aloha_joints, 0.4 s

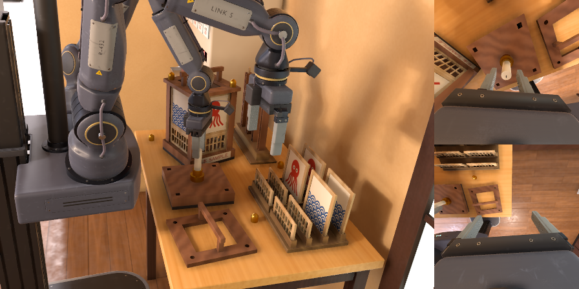R joints 0 5 -18 97 -18 74 -13, 380 -387 364, 0 0 -100, 0 -100 0, 110. L joints -55 52 -27 112 9 30 -8, 364 -8 142, 2 -1 -100, -57 -83 -1, 44. Torso joints 549. Base. Camera -10 -1144 756, 32 84 -44, 94 -32 6
[-0.963, 0.906, -0.479, 1.961, 0.161, 0.529, -0.133, 0.40, -0.007, 0.082, -0.319, 1.684, -0.320, 1.285, -0.232, 1.00, 0.549, 0.000, 0.000, 0.000]

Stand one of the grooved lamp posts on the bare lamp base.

[-0.898, 0.822, -0.483, 1.820, 0.067, 0.723, -0.266, 0.40, -0.007, 0.085, -0.319, 1.682, -0.319, 1.285, -0.233, 1.00, 0.549, 0.000, 0.000, 0.000]
